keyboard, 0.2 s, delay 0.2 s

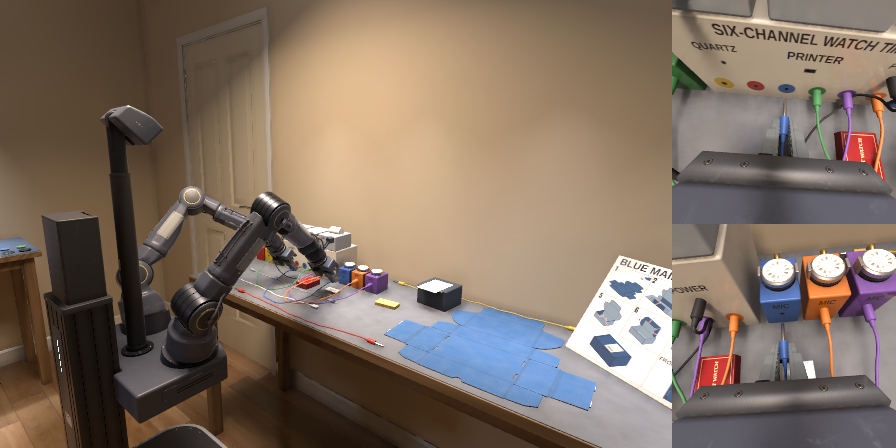R -8 513 1447, 41 77 49, 77 0 -64, 12. L -183 514 1593, 41 77 49, 77 0 -64, 12. Base. Camera 560, 0 20 98, 100 -1 0

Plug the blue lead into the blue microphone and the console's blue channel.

R> d6 f1 w6 x12 L> d6 w6 x12
